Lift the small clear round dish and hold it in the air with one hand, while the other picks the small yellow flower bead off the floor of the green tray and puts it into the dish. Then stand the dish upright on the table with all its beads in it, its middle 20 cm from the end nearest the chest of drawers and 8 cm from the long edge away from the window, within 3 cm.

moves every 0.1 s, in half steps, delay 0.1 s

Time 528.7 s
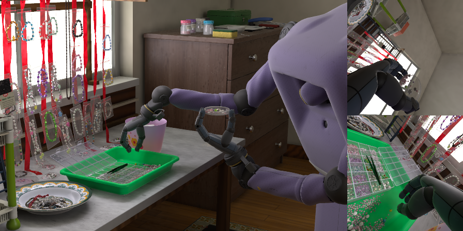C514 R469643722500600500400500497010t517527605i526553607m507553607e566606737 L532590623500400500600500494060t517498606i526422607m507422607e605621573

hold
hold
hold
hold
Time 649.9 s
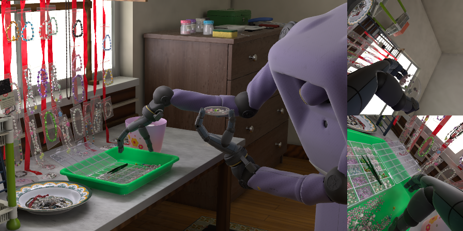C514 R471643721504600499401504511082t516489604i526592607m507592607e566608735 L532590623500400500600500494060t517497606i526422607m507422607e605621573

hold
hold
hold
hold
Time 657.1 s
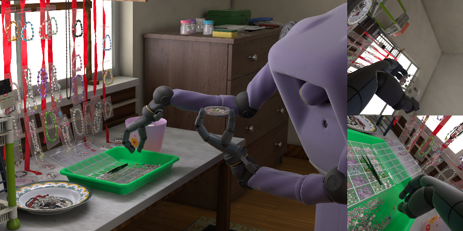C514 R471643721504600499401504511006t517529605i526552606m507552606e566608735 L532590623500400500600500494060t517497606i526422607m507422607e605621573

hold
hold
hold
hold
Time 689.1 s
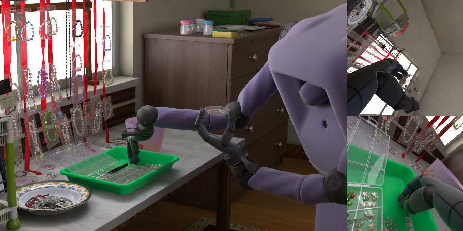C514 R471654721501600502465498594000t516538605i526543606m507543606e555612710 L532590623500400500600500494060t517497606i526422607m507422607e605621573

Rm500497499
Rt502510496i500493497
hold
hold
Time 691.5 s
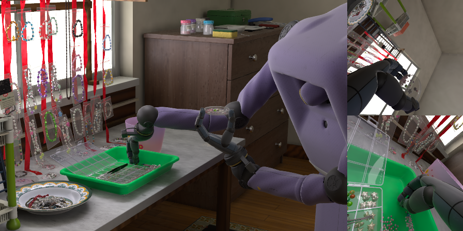C514 R471654721501600502465498594000t516538605i526543606m507543606e555612710 L532590623500400500600500494060t517497606i526422607m507422607e605621573

hold
hold
hold
hold
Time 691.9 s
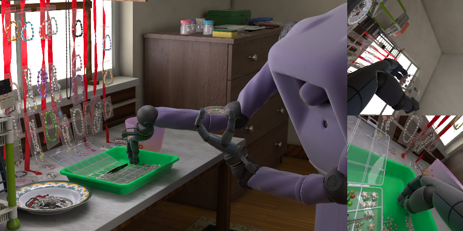C514 R471654721501600502465498594000t516538605i526543606m507543606e555612710 L532590623500400500600500494060t517497606i526422607m507422607e605621573

hold
hold
hold
hold
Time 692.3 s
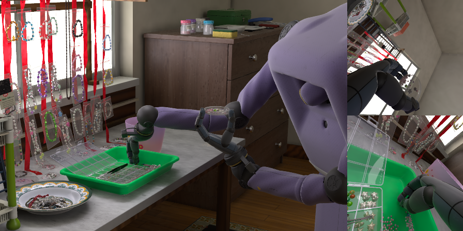C514 R471654721501600502465498594000t516538605i526543606m507543606e555612710 L532590623500400500600500494060t517497606i526422607m507422607e605621573

hold
hold
Lt499489500
hold
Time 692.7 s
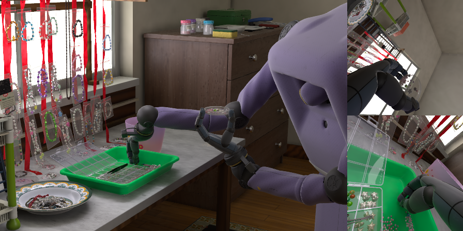C514 R471654721501600502465498594000t516538605i526543606m507543606e555612710 L532590623500400500600500494060t517497606i526422607m507422607e605621573

hold
hold
hold
hold
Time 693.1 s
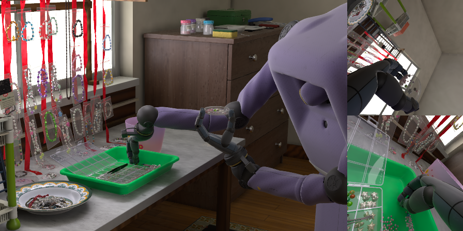C514 R471654721501600502465498594000t516538605i526543606m507543606e555612710 L532590623500400500600500494060t516497606i526422607m507422607e605621573

hold
hold
hold
hold
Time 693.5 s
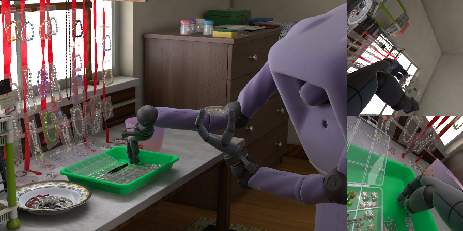C514 R471654721501600502465498594000t516538605i526543606m507543606e555612710 L532590623500400500600500494060t516497606i526422607m507422607e605621573

hold
hold
hold
hold
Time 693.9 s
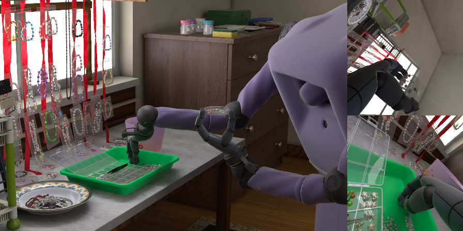C514 R471654721501600502465498594000t516538605i526543606m507543606e555612710 L532590623500400500600500494060t516497606i526422607m507422607e605621573

hold
hold
hold
hold
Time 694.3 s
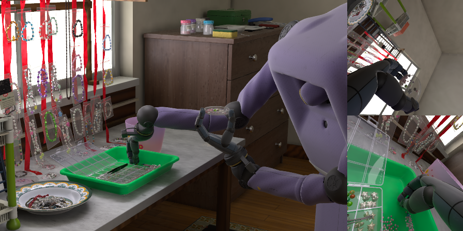C514 R471654721501600502465498594000t516538605i526543606m507543606e555612710 L532590623500400500600500494060t516497606i526422607m507422607e605621573

hold
hold
Lt501489500
hold
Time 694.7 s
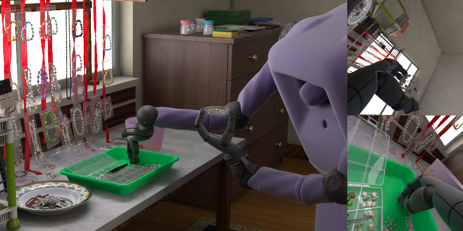C514 R471654721501600502465498594000t516538605i526543606m507543606e555612710 L532590623500400500600500494060t516497606i526422607m507422607e605621573

hold
hold
hold
hold
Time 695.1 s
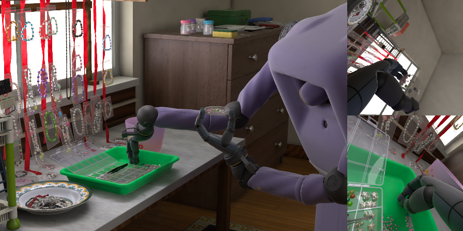C514 R471654721501600502465498594000t516538605i526543606m507543606e555612710 L532590623500400500600500494060t517497606i526422607m507422607e605621573

hold
hold
hold
hold
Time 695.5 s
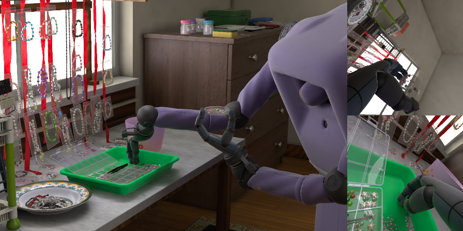C514 R471654721501600502465498594000t516538605i526543606m507543606e555612710 L532590623500400500600500494060t517497606i526422607m507422607e605621573

hold
hold
hold
hold
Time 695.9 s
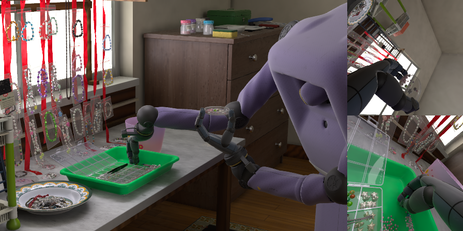C514 R471654721501600502465498594000t516538605i526543606m507543606e555612710 L532590623500400500600500494060t517497606i526422607m507422607e605621573

hold
Rt502512495i500492495m500496498
Rt503515493i500490494m500495497
Ri500489494
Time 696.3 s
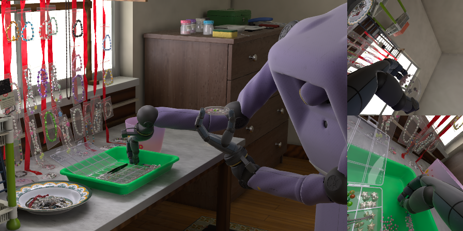C514 R471654721501600502465498594000t516538605i526543606m507543606e555612710 L532590623500400500600500494060t517497606i526422607m507422607e605621573

hold
hold
hold
hold
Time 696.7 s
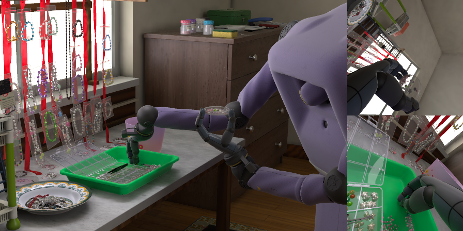C514 R471654721501600502465498594000t516538604i526543606m507543606e555612710 L532590623500400500600500494060t517497606i526422607m507422607e605621573

hold
hold
hold
hold
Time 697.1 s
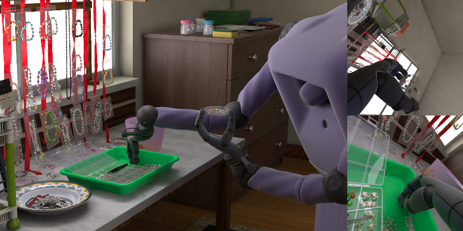C514 R471654721501600502465498594000t516538604i526543606m507543606e555612710 L532590623500400500600500494060t517497606i526422607m507422607e605621573

hold
hold
hold
hold
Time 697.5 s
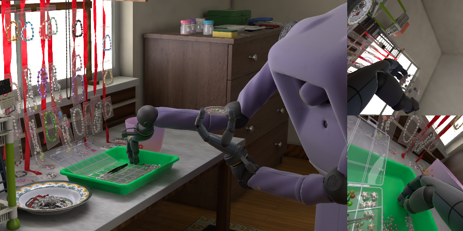C514 R471654721501600502465498594000t516538604i526543606m507543606e555612710 L532590623500400500600500494060t517497606i526422607m507422607e605621573

hold
hold
hold
hold
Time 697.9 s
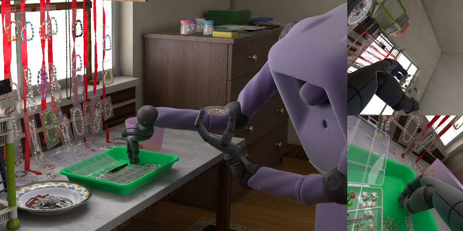C514 R471654721501600502465498594000t516538604i526543606m507543606e555612710 L532590623500400500600500494060t517497606i526422607m507422607e605621573

hold
hold
hold
hold
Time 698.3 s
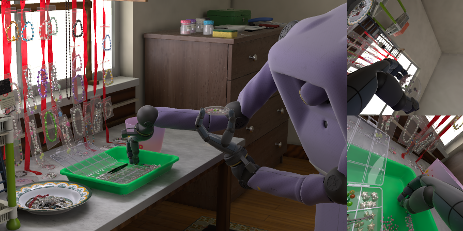C514 R471654721501600502465498594000t516538604i526543606m507543606e555612710 L532590623500400500600500494060t517497606i526422607m507422607e605621573

hold
hold
hold
hold
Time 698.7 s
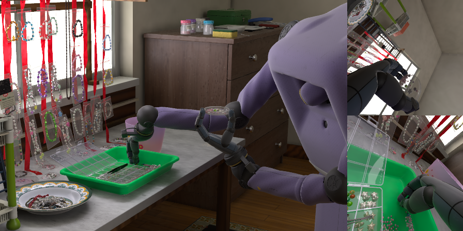C514 R471654721501600502465498594000t516538604i526543606m507543606e555612710 L532590623500400500600500494060t517497606i526422607m507422607e605621573

hold
hold
hold
hold
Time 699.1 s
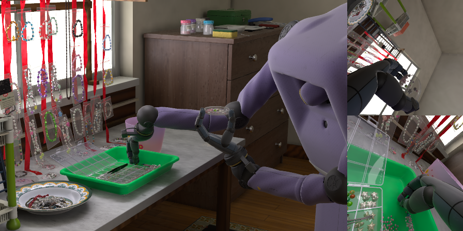C514 R471654721501600502465498594000t516538604i526543606m507543606e555612710 L532590623500400500600500494060t517497606i526422607m507422607e605621573

hold
hold
hold
hold
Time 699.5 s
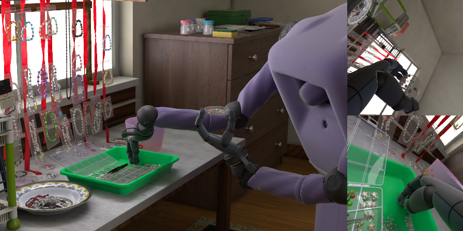C514 R471654721501600502465498594000t516538604i526543606m507543606e555612710 L532590623500400500600500494060t517497606i526422607m507422607e605621573

hold
hold
hold
hold
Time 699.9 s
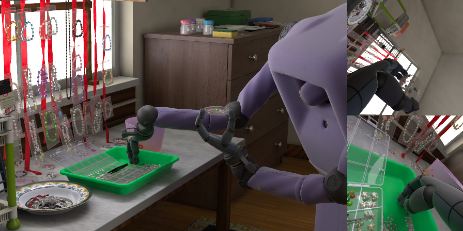C514 R471654721501600502465498594000t516538604i526543606m507543606e555612710 L532590623500400500600500494060t517497606i526422607m507422607e605621573

hold
hold
hold
hold
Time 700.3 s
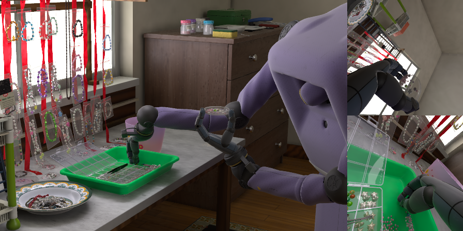C514 R471654721501600502465498594000t516538604i526543606m507543606e555612710 L532590623500400500600500494060t517497606i526422607m507422607e605621573

hold
hold
hold
hold
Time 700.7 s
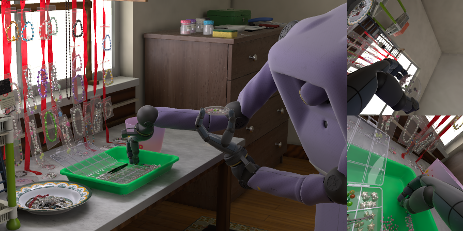C514 R471654721501600502465498594000t516538604i526543606m507543606e555612710 L532590623500400500600500494060t517497606i526422607m507422607e605621573

hold
hold
hold
hold
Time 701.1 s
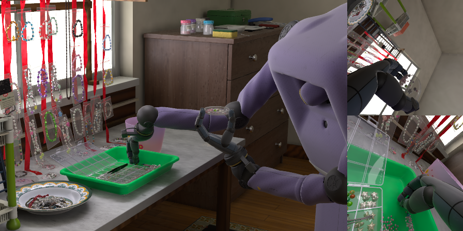C514 R471654721501600502465498594000t516538604i526543606m507543606e555612710 L532590623500400500600500494060t517497606i526422607m507422607e605621573

hold
hold
hold
hold
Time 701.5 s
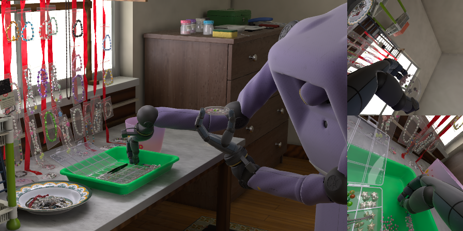C514 R471654721501600502465498594000t516538604i526543606m507543606e555612710 L532590623500400500600500494060t517497606i526422607m507422607e605621573

hold
hold
hold
hold
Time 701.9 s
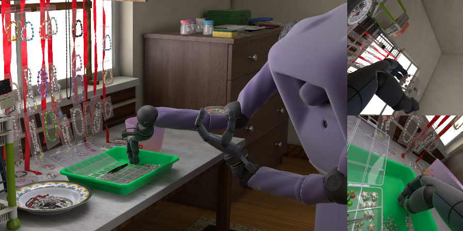C514 R471654721501600502465498594000t516538604i526543606m507543606e555612710 L532590623500400500600500494060t517497606i526422607m507422607e605621573

hold
hold
hold
hold
